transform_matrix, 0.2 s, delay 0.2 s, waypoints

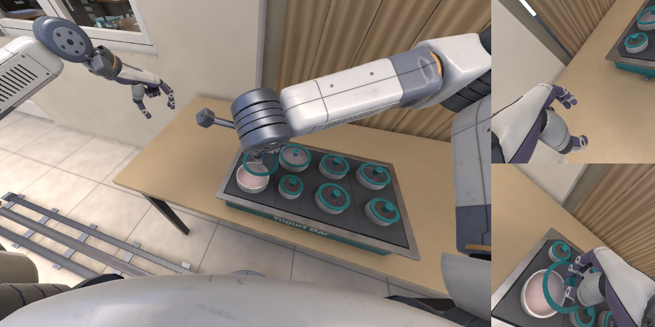R 418 -19 194, 1 -1 -100, 96 -26 1, 10, tips 15 34 124, 24 60 125, 6 59 125, -10 42 56, -22 42 51. L 559 301 238, 0 0 -100, -77 64 0, 60, tips 15 -9 124, 24 -84 126, 6 -85 125, -10 -40 66, -21 -39 59. Base. Camera 125 5 531, 62 4 -78, 6 -100 0
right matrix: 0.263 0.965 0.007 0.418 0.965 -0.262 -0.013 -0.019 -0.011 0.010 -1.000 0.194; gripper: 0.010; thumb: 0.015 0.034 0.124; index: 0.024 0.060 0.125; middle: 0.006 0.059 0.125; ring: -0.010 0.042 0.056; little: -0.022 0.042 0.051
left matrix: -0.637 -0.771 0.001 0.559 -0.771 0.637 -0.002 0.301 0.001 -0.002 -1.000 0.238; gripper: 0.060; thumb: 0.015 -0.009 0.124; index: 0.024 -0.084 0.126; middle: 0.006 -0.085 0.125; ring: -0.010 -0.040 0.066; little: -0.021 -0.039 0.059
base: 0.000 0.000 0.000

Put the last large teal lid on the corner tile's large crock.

right matrix: 0.255 0.967 0.002 0.407 0.967 -0.255 -0.009 -0.001 -0.008 0.004 -1.000 0.161; gripper: 0.000; thumb: 0.016 0.045 0.120; index: 0.023 0.053 0.122; middle: 0.005 0.055 0.123; ring: -0.010 0.043 0.056; little: -0.021 0.041 0.051
left matrix: -0.643 -0.765 0.000 0.559 -0.765 0.643 0.004 0.300 -0.003 0.003 -1.000 0.237; index: 0.024 -0.085 0.126; ring: -0.010 -0.041 0.066; little: -0.022 -0.040 0.059
